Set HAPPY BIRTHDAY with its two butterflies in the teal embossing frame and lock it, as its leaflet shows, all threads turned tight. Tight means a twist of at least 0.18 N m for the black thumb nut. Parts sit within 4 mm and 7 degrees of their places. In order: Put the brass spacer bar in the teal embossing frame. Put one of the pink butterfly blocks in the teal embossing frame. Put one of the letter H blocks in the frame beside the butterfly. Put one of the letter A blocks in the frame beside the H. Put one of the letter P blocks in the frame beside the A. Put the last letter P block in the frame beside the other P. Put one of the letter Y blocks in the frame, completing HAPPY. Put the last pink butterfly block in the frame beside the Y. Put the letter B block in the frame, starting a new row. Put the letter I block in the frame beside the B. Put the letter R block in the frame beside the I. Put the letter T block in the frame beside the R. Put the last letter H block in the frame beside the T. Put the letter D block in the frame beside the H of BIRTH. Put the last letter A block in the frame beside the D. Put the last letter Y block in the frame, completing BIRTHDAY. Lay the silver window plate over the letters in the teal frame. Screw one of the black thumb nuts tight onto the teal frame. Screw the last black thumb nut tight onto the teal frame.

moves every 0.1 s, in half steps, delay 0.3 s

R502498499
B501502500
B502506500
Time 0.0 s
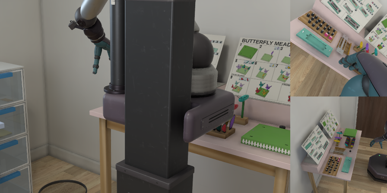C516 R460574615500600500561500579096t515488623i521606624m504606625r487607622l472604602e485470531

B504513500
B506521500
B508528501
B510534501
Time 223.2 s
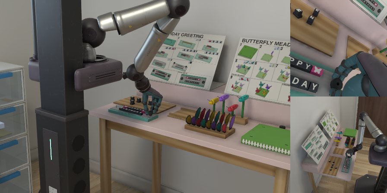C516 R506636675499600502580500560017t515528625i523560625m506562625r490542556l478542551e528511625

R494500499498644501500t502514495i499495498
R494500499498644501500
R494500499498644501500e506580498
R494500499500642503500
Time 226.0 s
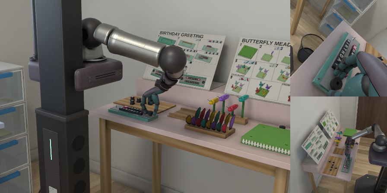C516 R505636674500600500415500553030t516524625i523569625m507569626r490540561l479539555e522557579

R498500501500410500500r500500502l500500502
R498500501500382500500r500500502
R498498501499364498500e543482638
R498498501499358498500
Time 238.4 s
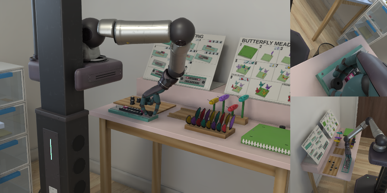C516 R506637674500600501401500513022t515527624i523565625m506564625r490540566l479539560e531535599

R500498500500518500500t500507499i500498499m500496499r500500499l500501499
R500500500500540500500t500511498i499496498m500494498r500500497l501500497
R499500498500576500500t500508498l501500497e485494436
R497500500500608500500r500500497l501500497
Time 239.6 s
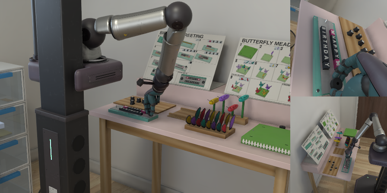C516 R505637674499600500472500596018t514528624i523561625m506562624r490540559l479539553e526520591

R499498496496644498500i500498499r499501499
R499500496496644498500e516564595
R498500497496642498500t505514497i500497499r500501499l500501499
R496500495496642498500e514592572
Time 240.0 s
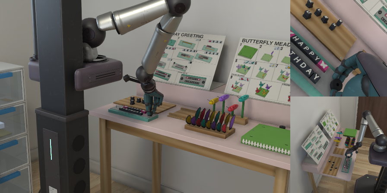C516 R506636675498600502541499591019t513526624i523560625m506561624r490541557l479541552e527509615

R496500498496642501500
R494500499497644502500t503512497r499502499e507596542
R494500499498644501500
R494500499498644501500e504594512
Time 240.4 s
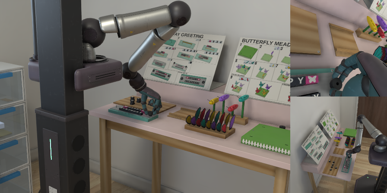C516 R506637674500600502598500522018t516528624i524561625m506561625r490542556l478542551e530520629

R496500501498644501500
R496500501498644504500t501511497i499494498e500550503
R496500501500644503500
R496500501500644503500
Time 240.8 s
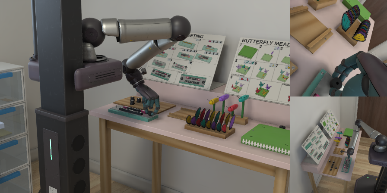C516 R506637674500600502582501443018t516529624i524562625m506562625r490543556l478542551e531535634

R497500500500644503500
R497500500500642503500e504550432
R497500500500642503500
R497500500501642502500
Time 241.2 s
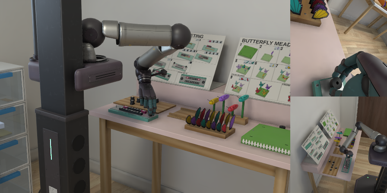C516 R506637674500600501513501401018t516529624i524562625m506562625r489543556l478542551e531543632

R497500500501642502500e494540392
R497500500501642502500
R499500498501642502500
R499500498500642503500e469530361
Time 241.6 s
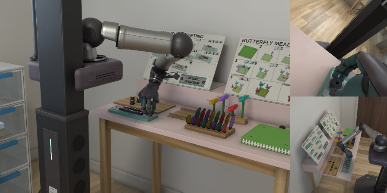C516 R506637674500600501436501423018t516529624i524562625m506562625r489543556l478542551e532550620

R499500498500644503500
R497500500501644502500e448522359
R497498500500630500500
R497498500500608500500
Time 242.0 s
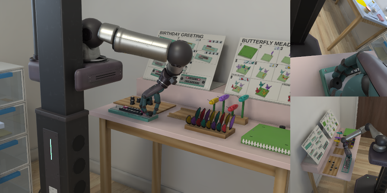C516 R506637674500600500400500495018t515529624i524562625m506561625r489543556l478542551e529555599

R497498500501574502500t502505499i499497499m500498499
R497500500503542500500t501500500i500501500m500499500
R497500500502518499500t502498500i500503500m500502500
Rt503497500i500505500m500504500
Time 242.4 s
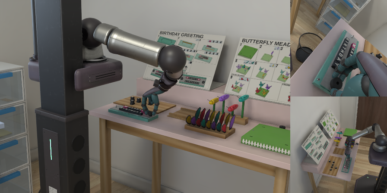C516 R506637674500600500418500557018t513529624i524562625m506562625r489543556l478542551e522557578

hold
hold
Ri500502500m500502500r500498504l500499503
Ri500502500m500502500r500499503
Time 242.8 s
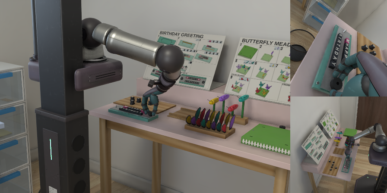C516 R505637674500600501430499572025t514526624i524565625m506565625r489543556l478542551e519556574

R500498500500496500500r500498507l501498506
R500498500500478500500r500500504l500499503
R500500500500452500500r500500504l500500503e517512537
R497500500500416500500r500500502l500500502
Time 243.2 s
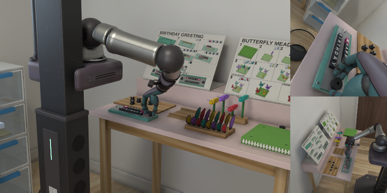C516 R505637674500600501430500571028t515525624i524568625m506568625r490542559l478541553e519556574

R500500500500386500500r500500502
R498500501500366500500l501500501e551496632
R500500503500358500500r500499501l501500501
R498500501500356500500
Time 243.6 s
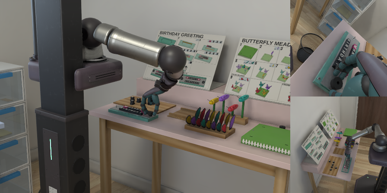C516 R506637674500600501416500554028t515525624i524568625m506568625r490541564l478540557e522557579

R500498500499354498500r500499501e527478640
R500498500499354498500l500499501
R500498500499358498500t500504500i500497500m500496500
R500498500499378498500
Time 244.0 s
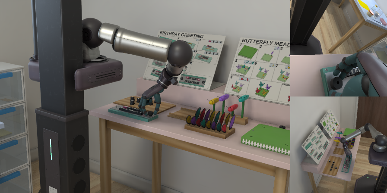C516 R506637674499600501405500469028t515525624i524568625m506568625r490540565l479540559e530555601

R500498500499406498500i500497500m500496500
R500500500499444498500t500503500i500497500m500496500
Ri500497500m501500500
Rt500503500i500501500
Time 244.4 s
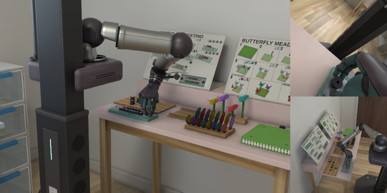C516 R506637674499600501454501411022t515528624i524566625m506565625r490540566l478539560e532550620

R500498500500502500500t501511497i499495498m500494497r500500499l501500499
R499498498500504500500t503525491i498487496m499486494r500500497l501500497
R499498498500506500500t504534484i497481493m499481491e500510493
R499498498500512500500t504530486i497484494m499483492r500500497l501500497
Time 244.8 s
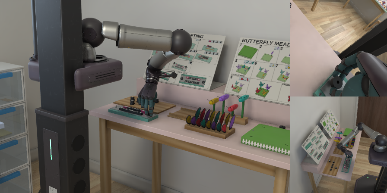C516 R506637674499600501470500405020t515530624i524565625m506565625r490540566l478539560e532548626

R499498498500520500500t503524491i498488496m500487495r500500497l501501497
R499498498500534500500t503523491
R499498498500546500500t504527489i497486496m500485494r500500497l500500498
R499498498500554500500t505531486i496485495m499482492r500501497l500500498
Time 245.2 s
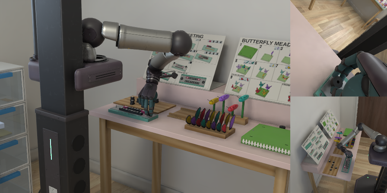C516 R506637674499600500465500406015t515532623i524563624m506563624r490540562l479539556e532549625

R499498498500556500500t507534484i496483494m498480491l500500498
R497500500500556500500t509534484i497483493m498480490r500501498l500501498
R497500500500558500500t510534484r500501498e497518452
R497498500502558499500t511534484m500481491l500501499
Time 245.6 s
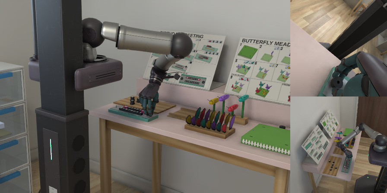C516 R506637674500600500443500418016t511532623i524563625m507563625r490540559l479540553e532551621

R497498500502558499500
R497498500502556499500r500502499l500501499
R497498500501558502500
R497498500501558502500t513535483m498480490e489518441
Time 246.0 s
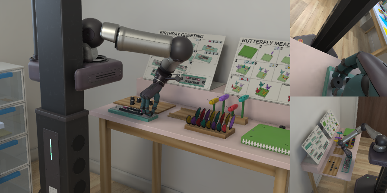C516 R506637674500600500420500441015t510532623i524562625m507563625r490541557l478541551e532553613

R496498501501558502500
R496498501500558500500t516535483
R496498501500558500500
R496498501500558500500
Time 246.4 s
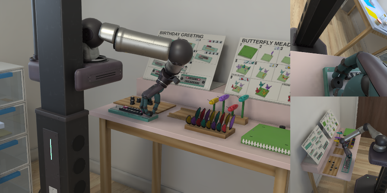C516 R506637674500600500405500469014t508532623i524561624m507563625r490543556l478542551e531555605

R496498501500556500500t518535483
R497498502502550499500t520535483
R497498502502540499500t515527489i497489496m499484493
R497498500502526499500t506510498i499496499m500495498
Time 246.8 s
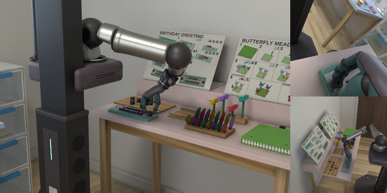C516 R506637674500600500400500501014t507532623i524560624m506563625r490543556l478542551e528557596

Rt499499500i500501500m501503501e491510482
R499498498500506500500t500496500i500503500m501505501
Rt501495500i500505500m500506500
R499500498500502500500t506493501i500507501m500507500r500498504l500499503
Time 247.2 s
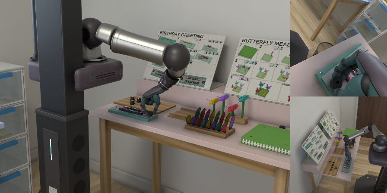C516 R506637674500600501402500522014t506532623i525561624m506562625r490543556l478542551e526557589

Rt508494501i499507501m500503500r500499504
Rt506498501i499502501r500498507l501498506
Rt503500501l501499503
Ri499499500r499500503
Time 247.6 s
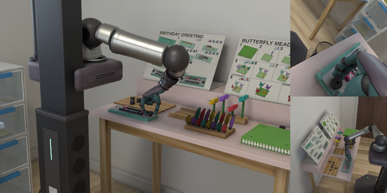C516 R506637674500600500403500524028t509525623i525568625m506569625r490542558l478541552e526558588

R499498498500496500500t501501500r500500502l500500502
R499498498500482500500r500500502
R499498498500462500500t501500500r500500502
R497498500500432500500l500500502
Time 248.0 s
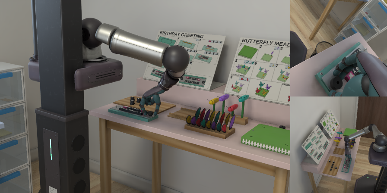C516 R506637674500600501403500524029t514524625i524569626m506569625r490540563l479539556e526558588

R498498501502408499500r500500501
R498498501500392500500e526482605
R498498501499386498500
R499498498499384498500
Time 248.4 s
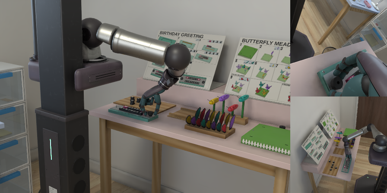C516 R506637674500600501400500499029t515525624i523569625m506569625r490541566l478539559e527557593

R497498500499386498500t500505500i500495500m500495500e510476597
R499500498499404498500
R497498500499426498500t500505500i500495500m500495500
R497498500500456500500t500500499i500495500m500495500
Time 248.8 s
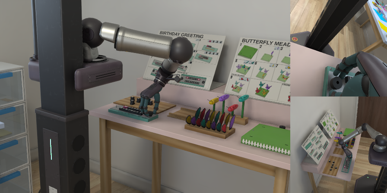C516 R506637674500600501421500438029t515525624i523569625m506569625r490541566l478539560e531554610

Rt500499500i500494500m500499500
R499500498500496500500t501515496i499493498m500495498r500500499l501500499
R500500500t503530489i498488495m499489494r500500497l501500497
R500500500500504500500t505540482i497482492m499483491
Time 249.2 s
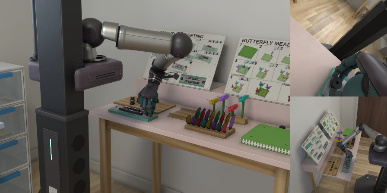C516 R506637674499600501452500412020t515527624i524563626m506562626r490541566l478539560e532550621

R499498498500506500500t505535485i497483493m499485493r500500497l501500497
R499498498500514500500t504527490i498486495m499489495r500500497
R499498498500522500500r500500497l500500498
R499498498500538500500t505529489i498485495m500488495r500500497l500500498
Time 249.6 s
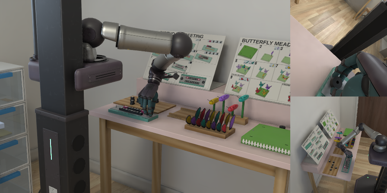C516 R506637674499600501452500412016t514531624i524562625m506561624r490540563l479539557e532550622

R499498498500550500500t506532486i497483493m500486493r500500497l500500498
R498498497500558500500t508535484i496482493m499483492l500501498e497518452
R498498497500562500500t510537482i496482492m498482491r500501498l500501498
R496498498500562500500
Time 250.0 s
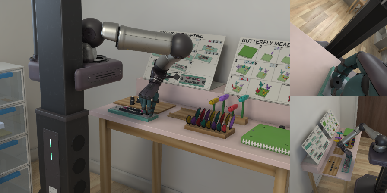C516 R506637674500600501443500418016t513531624i525562625m506562625r490540560l479539554e532551620

R497498500500564500500t515537483r499501498l500501499
R496498498500564500500
R496498498501564502500t518536483i495483493r500501499l500501499
R494498499501562502500e486518438
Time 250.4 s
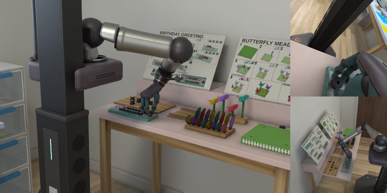C516 R506637674500600500416500445012t506533623i525560625m503560624r490541557l479540552e531554612

R494498502501562502500t519536482r500502499
R494496505500554500500
R494496505502544499500t516528489i497489495m502485493r500501500
R494496505502528499500t507510498i499496499m501494498r500499500
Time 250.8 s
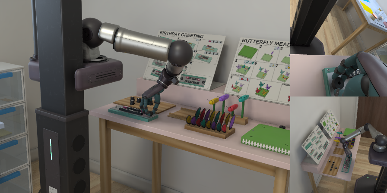C516 R506637673500600500403500478012t505533623i524558624m503562625r490542556l478542551e530555602

R495496506503516500500t501498500i500502500m499500500
Rt502496501i500504501m499502500r500499500
Rt503495500i500507500m499504499
Rt507492501i501511501m501507500r500499502l500499504
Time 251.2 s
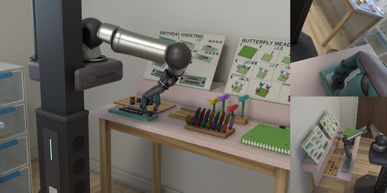C516 R506637673500600500400500499012t503533622i524557624m504563625r490543556l478542551e528557595

Rt509494501i500510500m502504500r500499506l500499503
Rt507497502i499506501m503501501r500499505l501498505
Rt504500501i499501501l500500503
Rt502501500r500500502l500500503
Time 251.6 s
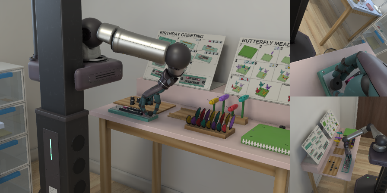C516 R505637674500600501400500502028t508525623i525566625m503570625r490541557l478541553e528557594

Rt502501500i500499500r500500502l500500502
R498500497
Rr500500502l500500501
Rr500500502l500500501
R499498498
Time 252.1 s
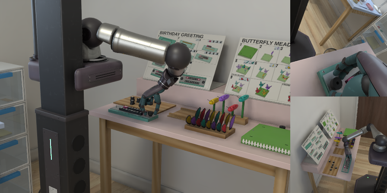C516 R506637674500600501400500502030t514524624i524569626m506569626r490541562l478540557e528557594

Rr500500502l501499501
Rl501499501
hold
R499496498
R499492498
R499484498
R497476500
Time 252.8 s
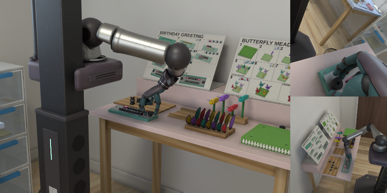C516 R506637674500600501400500502030t515524624i524569625m506569626r490541566l479539560e528557594

R497472500
R499474498
R499480498500488500500t500498500i500502500m500502500
R499488498500468500500e509496528
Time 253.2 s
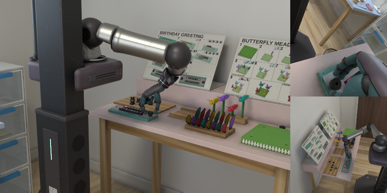C516 R506635674500600501400500502030t515524624i524569625m506569626r490541566l479539560e528556593

R497494500500436500500e517492562
R497498500499402498500
R498498501500380497500e521478612
R498500501500368497500
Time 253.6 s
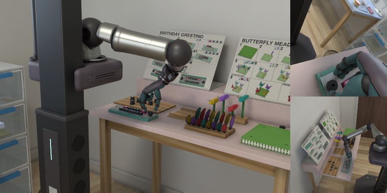C516 R506631673500600501400500496032t515523624i524570625m506571626r490541566l479539560e529554594

R497500500499364498500
R499498498499362498500
R499498498499362498500e499434603
R499498498499364498500
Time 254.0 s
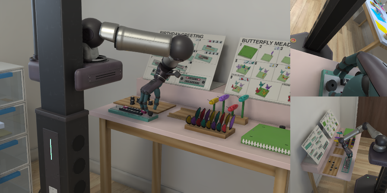C516 R506631674500600501415501447033t515522625i524571625m506571626r490541566l479539560e532551610

R499498498499364498500
R499498498499364498500
R499498498499364498500e489448543
R497498500500364497500
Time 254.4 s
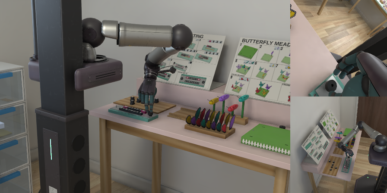C516 R506631673500600501478501402033t515522625i524571625m506571626r490541566l479539560e532541627

R497498500502364499500e490446513
R497498500502364499500
R497498500500376500500e492440489
R498498497499396498500
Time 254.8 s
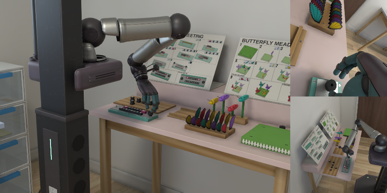C516 R506632673500600501562501422033t515522625i524571625m506571626r490541566l479539560e531532635

R512478499499422498500
R537446500500446500500e483406440
R560418503500464500500e472382419
R567410503500474500500e463378413
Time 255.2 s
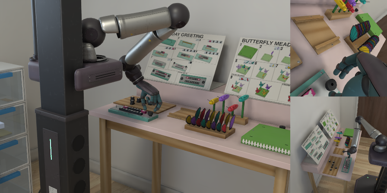C516 R506631674499600500599501483033t515522625i524571625m506571626r490541566l479539560e529522634

R553426501500482500500
R533454500
R513480500500496500500
hold
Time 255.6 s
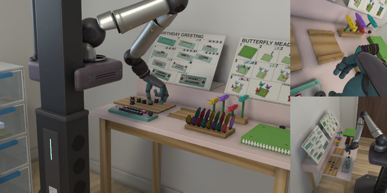C516 R512623674500600500600500508033t515522624i524571625m506571626r490541566l479539560e525505624

hold
hold
B500499500
B500493500
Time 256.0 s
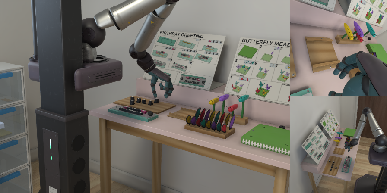C516 R517615674499600500599501515033t515522624i524571625m506571626r490541566l479539560e522497619

B500481500
B500466500
B500453500
B501443499
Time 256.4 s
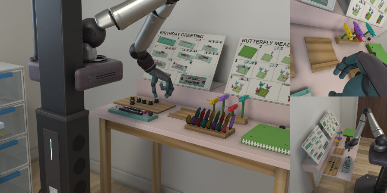C516 R518615674500600499599500515033t515522624i524571625m506571626r490541566l479539560e523497619

B501437499
B501436499
B500438500
B500443500
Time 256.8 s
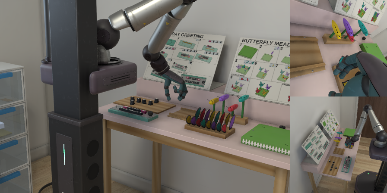C516 R535615661500600499599500514033t515522624i524571625m506571626r490541566l479539560e537497608

B500452500
B500464499
R496498501 B500477499
hold
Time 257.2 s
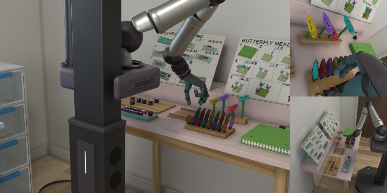C516 R554616648499600500599501514033t515522624i524571625m506571626r490541566l479539560e558497593

hold
hold
hold
hold
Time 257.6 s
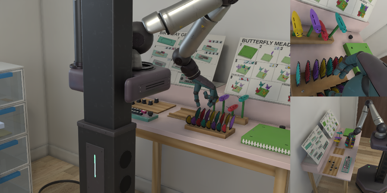C516 R562615641499600500599501514033t515522624i524571625m506571626r490541566l479539560e567497586

hold
hold
hold
R514474499
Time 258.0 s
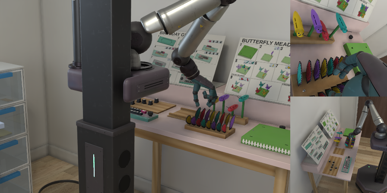C516 R562615641500600500599501514033t515522624i524571625m506571626r490541566l479539560e566497586

R533448500
R564430499
R588430501e452434449
R616452501e468462454
R632472503e488490464
